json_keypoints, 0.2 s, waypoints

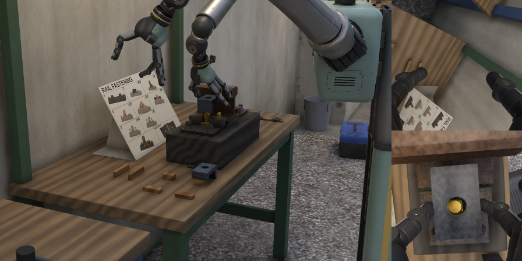R 501 -241 228, -11 -41 -90, -97 26 1, 49, tips 0 -34 145, 23 78 145, 0 33 146, -23 84 143. L 650 255 441, 57 2 -82, 80 20 56, 72, tips 0 46 145, 23 -102 130, 0 -44 147, -23 -102 129. Base. Camera 197 1828 752, 16 -94 -30, -99 -17 0
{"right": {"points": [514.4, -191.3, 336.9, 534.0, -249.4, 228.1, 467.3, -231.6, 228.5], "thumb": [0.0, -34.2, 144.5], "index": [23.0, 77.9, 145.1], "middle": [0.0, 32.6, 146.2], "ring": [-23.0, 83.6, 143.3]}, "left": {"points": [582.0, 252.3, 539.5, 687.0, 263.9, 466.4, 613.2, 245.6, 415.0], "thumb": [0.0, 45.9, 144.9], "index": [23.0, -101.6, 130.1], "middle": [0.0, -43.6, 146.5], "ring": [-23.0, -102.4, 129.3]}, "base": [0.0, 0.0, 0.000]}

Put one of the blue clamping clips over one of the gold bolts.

{"right": {"points": [518.3, -188.6, 332.7, 530.1, -244.9, 224.0, 477.7, -230.3, 224.3], "thumb": [0.0, -4.9, 134.8], "middle": [0.0, -11.3, 127.3], "ring": [-23.0, 88.5, 139.7]}, "left": {"points": [581.9, 253.0, 539.7, 687.0, 263.7, 466.5, 613.1, 245.3, 415.3], "thumb": [0.0, 45.2, 144.6], "index": [23.0, -103.5, 129.1], "middle": [0.0, -44.0, 146.5], "ring": [-23.0, -101.6, 129.6]}, "base": [0.0, 0.8, 0.000]}
